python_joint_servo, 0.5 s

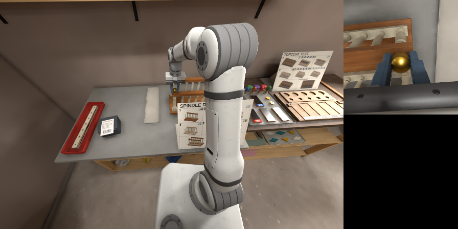R joints -19 26 94 0 60 -168, 576 181 221, 0 0 -100, -13 99 0, 26. Torso joints 482. Base. Camera -1 156 707, 62 5 -79, 8 -100 0
arm.servo_j([-0.336, 0.449, 1.642, 0.005, 1.054, -2.937])
arm.gripper.move(0.026)
torso.move(0.482)
base.move(0.000, 0.000, 0.000)

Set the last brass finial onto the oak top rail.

arm.servo_j([-0.337, 0.446, 1.648, 0.002, 1.044, -2.211])
arm.gripper.move(0.000)
